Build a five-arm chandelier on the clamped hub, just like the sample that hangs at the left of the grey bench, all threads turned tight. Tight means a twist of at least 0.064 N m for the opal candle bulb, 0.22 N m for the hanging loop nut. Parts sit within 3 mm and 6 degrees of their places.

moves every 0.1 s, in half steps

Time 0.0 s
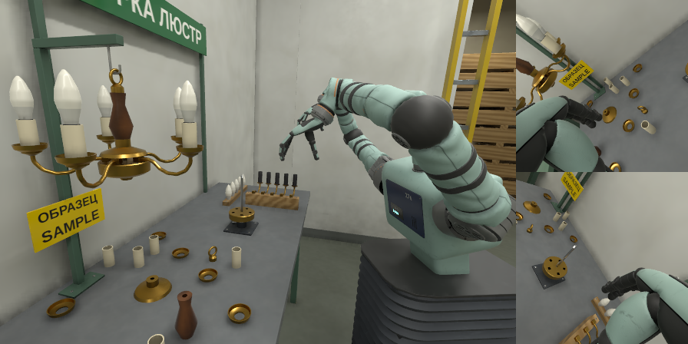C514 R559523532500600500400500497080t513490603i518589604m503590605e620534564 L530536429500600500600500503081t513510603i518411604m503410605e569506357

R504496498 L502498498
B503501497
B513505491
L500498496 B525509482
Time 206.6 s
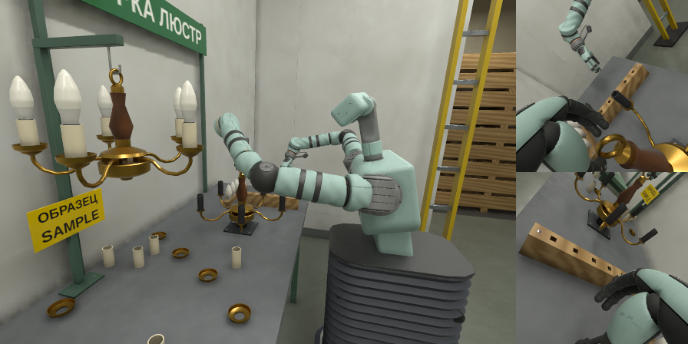C514 R542597600500600500428500430046t513510605i520568605m505568606e626538597 L485562501500600500462500407028t498470599i520430605m506429605e507550425

Lt511518505
Lt514518505
Lt511513503
Lt507507501
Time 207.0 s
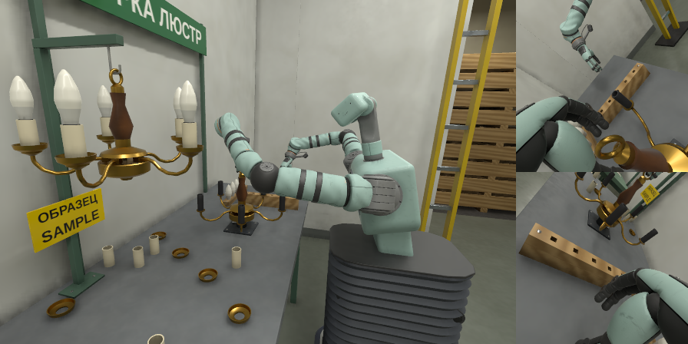C514 R542597600500600500428500430046t513510605i520568605m505568606e626538597 L485562501500600500463500407047t510489604i520430605m506429605e507550424

Lt503503500
L504490496t502505500i500497500m500497500
L504478496
L504462496t500505500i500496500m500496500
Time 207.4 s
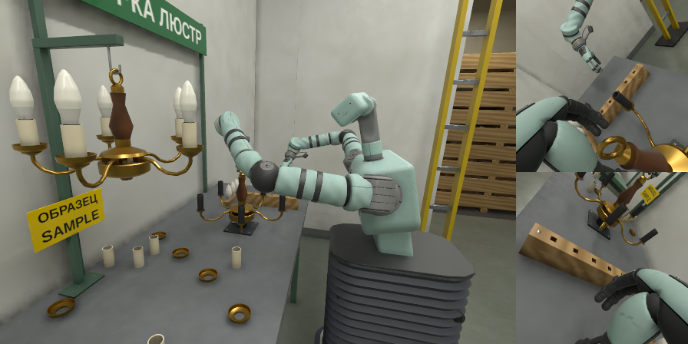C514 R542597600500600500428500430046t513510605i520568605m505568606e626538597 L485560501500600500463500407054t513494604i520428605m506427605e507549424

L503446494500498500500t500509500i500491500m500491500
L512448477t500509500i500491500m500491500
L523466453500498500500
L531490428
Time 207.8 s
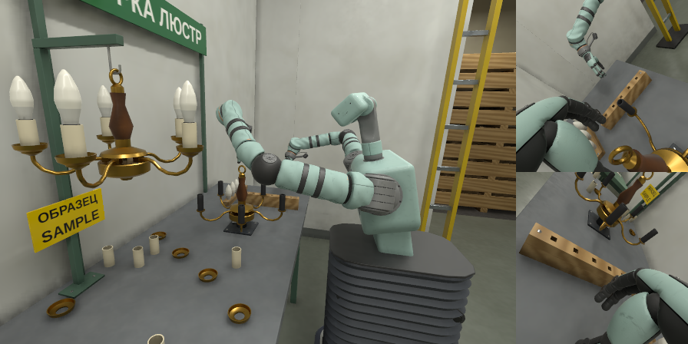C514 R542597600500600500428500430046t513510605i520568605m505568606e626538597 L488550496500600500464500407072t513503604i520418605m506418605e507543421

L535512412500496500500
L536528406
L532538404500496498500
L526544407
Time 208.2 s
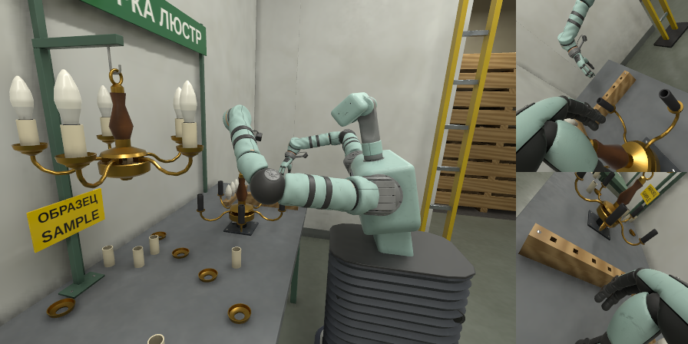C514 R542597599500600500428500430046t513510605i520568605m505568606e626538597 L494556477499600500467500406074t513504604i520418605m506418605e507550398

L522548407500498498500
L514554408500496498500
L507558409498496498500
L497560410498498498500
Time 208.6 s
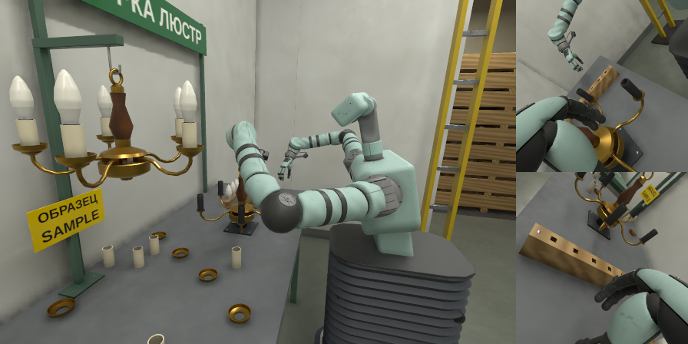C514 R542597600500600500428500430046t513510605i520568605m505568606e626538597 L498568457499600501470500405074t513504604i520418605m506418605e514559377

L487562415498498498500
L478564420498496498500
L466566425500496498500
L456566430500496500500
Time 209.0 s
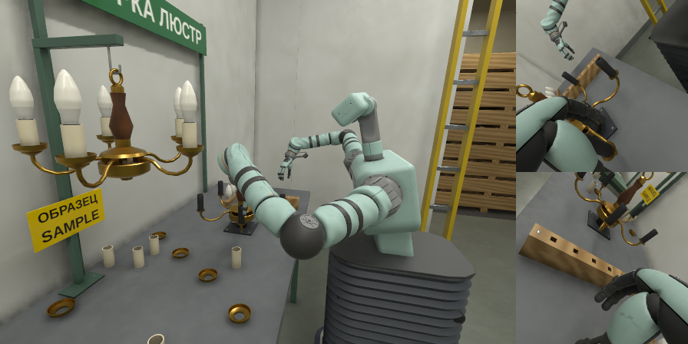C514 R542597599500600500428500430046t513510605i520568605m505568606e625538597 L492582440500600501472501404074t513504604i520418605m506418605e524566364

L449564435498496500500
L444564442
L440566448498496500500
L438566450
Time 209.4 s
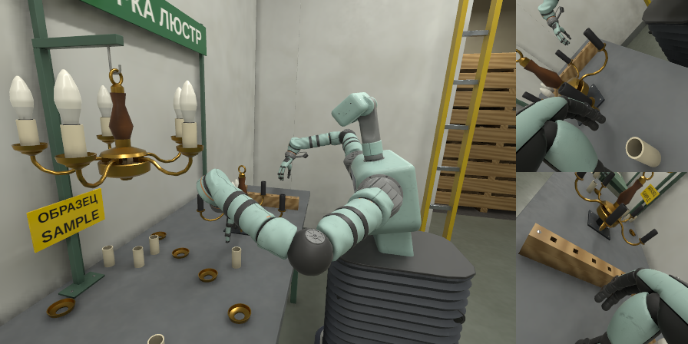C514 R542597599500600500428500430046t513510605i520568605m505568606e625538597 L480597427501600501475501403074t513504604i520418605m506418605e526572362

L437564452498496502500
L443558460498496502500
L452550467498496502500
L465536475
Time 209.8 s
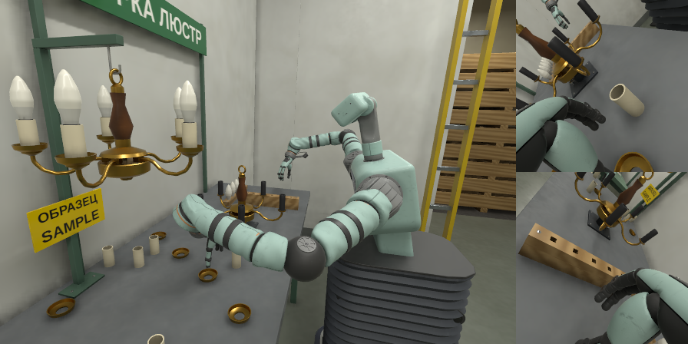C514 R542597599500600500428500430046t513510605i520568605m505568606e625538597 L467611418501600501477501403074t513504604i520418605m506418605e524578366

L478522484
L489510491
hold
hold
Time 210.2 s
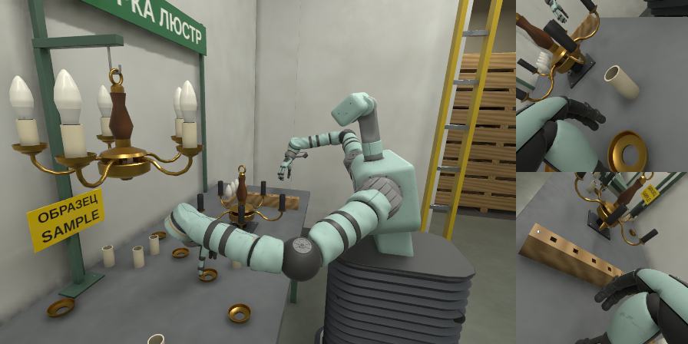C514 R542597599500600500428500430046t513510605i520568605m505568606e626538597 L464614415501600500478500403074t513504604i520418605m506418605e523579368

hold
L502498500
hold
L502498502
hold
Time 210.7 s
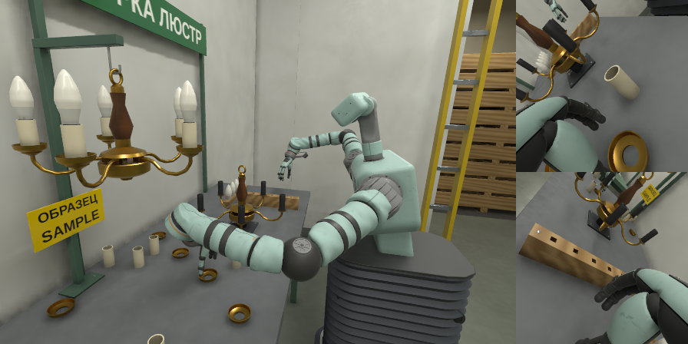C514 R542597599500600500428500430046t513510605i520568605m505568606e626538597 L464614416500600500478500403074t513504604i520418605m506418605e523579369

hold
hold
L502510500
L502526502
L502536502
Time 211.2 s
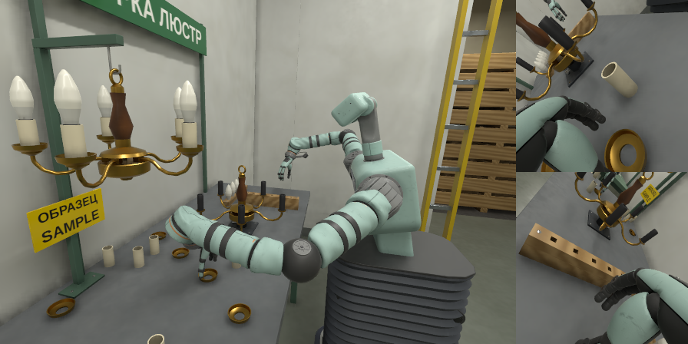C514 R542597599500600500428500430046t513510605i520568605m505568606e626538597 L464617416500600500478500403074t513504604i520418605m506418605e523581369

L502538500
L502524498
L502506498
hold
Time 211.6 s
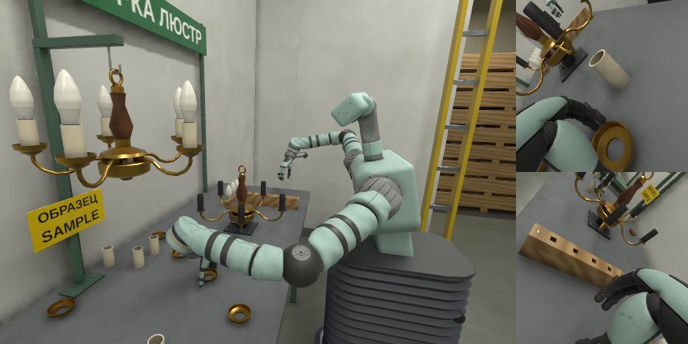C514 R542597599500600500428500430046t513510605i520568605m505568606e626538597 L464623416500600500478500403074t513504604i520418605m506418605e524584370

Lt500497500i500503500m500503500
Lt500491500i500508500m500509500
Lt500488500i500512500m500512500
Lt500491500i500506500m500508500
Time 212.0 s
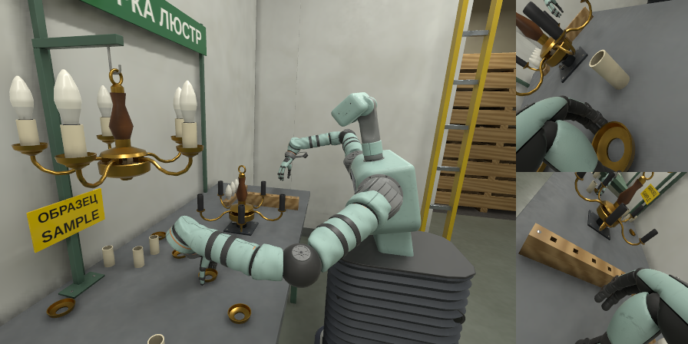C514 R542597599500600500428500430046t513510605i520568605m505568606e626538597 L464623416500600500478500403055t513495605i520427605m506427605e524584370

Lm500502500
Lt500492500i500503500m500503500
Lt500489500i499505500m500504500
L502492500t501491500
L502486500t501490499i499507500m500506499
